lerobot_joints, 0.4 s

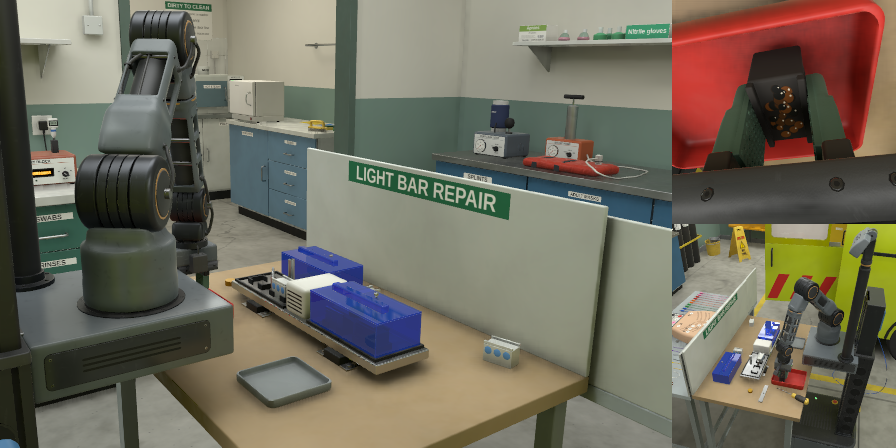R joints -52 38 127 0 15 -38, 271 272 49, 0 0 -100, 100 0 0, 32. Torso joints 581. Base. Camera -241 -951 513, 57 79 -23, 81 -58 2
{"j1.pos": -52.1, "j2.pos": 37.5, "j3.pos": 127.0, "j4.pos": -0.4, "j5.pos": 15.3, "j6.pos": -37.7, "grip.pos": 34, "t1.pos": 581.4, "forward.pos": 0.0, "left.pos": 0.0, "turn_left.pos": 0.0}

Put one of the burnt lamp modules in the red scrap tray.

{"j1.pos": -52.2, "j2.pos": 39.7, "j3.pos": 126.3, "j4.pos": -0.4, "j5.pos": 13.7, "j6.pos": -37.6, "grip.pos": 27, "t1.pos": 581.3, "forward.pos": 0.2, "left.pos": 0.0, "turn_left.pos": 0.0}
